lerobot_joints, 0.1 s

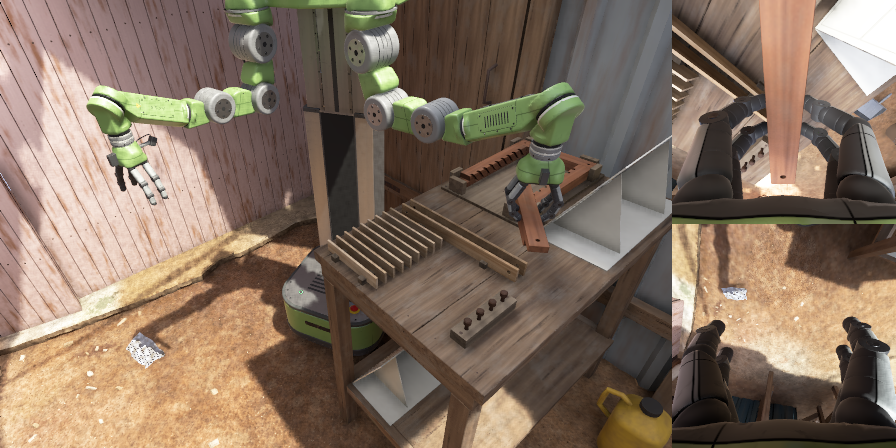R joints 15 5 82 29 115 154 18, 541 -320 141, 0 0 -100, 15 99 0, 126, tips 18 -74 147, 18 74 147, -18 74 147, -18 -74 147. L joints 66 21 61 34 107 162 -34, 289 674 147, -2 -1 -100, -25 97 0, 33, tips 19 25 146, 18 -24 146, -18 -24 146, -18 25 146. Torso joints 672. Base. Camera 1179 661 722, -70 -40 -59, -44 89 -7
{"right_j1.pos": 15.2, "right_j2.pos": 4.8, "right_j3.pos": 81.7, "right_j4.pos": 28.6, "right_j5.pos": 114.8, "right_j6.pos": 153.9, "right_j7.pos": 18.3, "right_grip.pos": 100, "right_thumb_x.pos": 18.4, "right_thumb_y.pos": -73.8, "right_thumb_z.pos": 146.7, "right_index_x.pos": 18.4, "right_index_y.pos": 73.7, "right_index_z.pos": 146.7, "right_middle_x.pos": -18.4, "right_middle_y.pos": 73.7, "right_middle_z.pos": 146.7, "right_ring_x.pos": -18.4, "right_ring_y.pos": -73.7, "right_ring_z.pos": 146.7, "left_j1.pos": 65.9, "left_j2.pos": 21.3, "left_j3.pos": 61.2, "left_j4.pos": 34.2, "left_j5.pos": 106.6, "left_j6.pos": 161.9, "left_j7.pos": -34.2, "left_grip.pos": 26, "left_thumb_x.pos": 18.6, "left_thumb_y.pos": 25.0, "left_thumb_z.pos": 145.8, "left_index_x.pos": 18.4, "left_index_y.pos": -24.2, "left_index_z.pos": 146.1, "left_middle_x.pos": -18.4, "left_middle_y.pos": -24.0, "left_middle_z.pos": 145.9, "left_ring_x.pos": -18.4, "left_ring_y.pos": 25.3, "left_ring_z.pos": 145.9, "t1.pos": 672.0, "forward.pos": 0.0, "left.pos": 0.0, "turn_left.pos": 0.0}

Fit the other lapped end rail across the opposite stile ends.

{"right_j1.pos": 15.2, "right_j2.pos": 5.4, "right_j3.pos": 81.0, "right_j4.pos": 28.6, "right_j5.pos": 115.0, "right_j6.pos": 153.7, "right_j7.pos": 18.5, "right_grip.pos": 100, "right_thumb_x.pos": 18.4, "right_thumb_y.pos": -73.8, "right_thumb_z.pos": 146.7, "right_index_x.pos": 18.4, "right_index_y.pos": 73.6, "right_index_z.pos": 146.7, "right_middle_x.pos": -18.4, "right_middle_y.pos": 73.6, "right_middle_z.pos": 146.7, "right_ring_x.pos": -18.4, "right_ring_y.pos": -73.6, "right_ring_z.pos": 146.7, "left_j1.pos": 65.6, "left_j2.pos": 21.5, "left_j3.pos": 61.0, "left_j4.pos": 34.2, "left_j5.pos": 106.5, "left_j6.pos": 161.9, "left_j7.pos": -34.0, "left_grip.pos": 15, "left_thumb_x.pos": 18.3, "left_thumb_y.pos": -3.8, "left_thumb_z.pos": 133.3, "left_index_x.pos": 18.4, "left_index_y.pos": 17.0, "left_index_z.pos": 123.9, "left_middle_x.pos": -18.4, "left_middle_y.pos": 15.9, "left_middle_z.pos": 125.0, "left_ring_x.pos": -18.4, "left_ring_y.pos": -14.7, "left_ring_z.pos": 125.6, "t1.pos": 672.0, "forward.pos": -23.7, "left.pos": -23.7, "turn_left.pos": 6.3}
